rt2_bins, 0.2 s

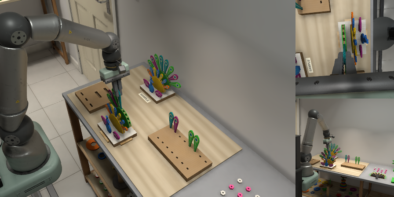R 447 -21 198, 0 -16 -99, -100 1 0, 5. Camera 12 -855 971, 43 62 -65, 82 -58 0

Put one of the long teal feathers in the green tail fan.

0 128 128 124 128 128 128 242
